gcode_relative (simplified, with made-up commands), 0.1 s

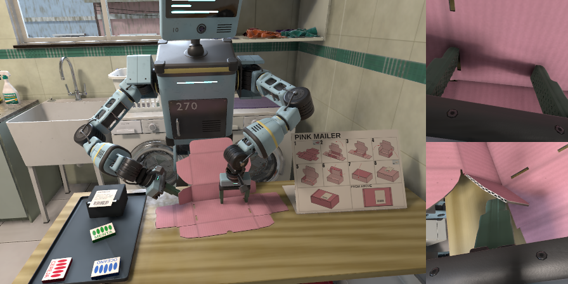R 403 -99 831, -15 76 -63, 96 -5 -28, 0. L 418 122 796, -17 0 -99, -1 -100 0, 86. Base. Camera 1301 -11 1440, -91 6 -40, 7 100 -2

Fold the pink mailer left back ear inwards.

T1 G91 G1 X8.5 Y14.9 Z4.3 A-2.9 B-0.2 C4.6 S0.0
T2 G91 G1 X0.0 Y0.0 Z0.0 A0.0 B0.0 C0.0 S86.0
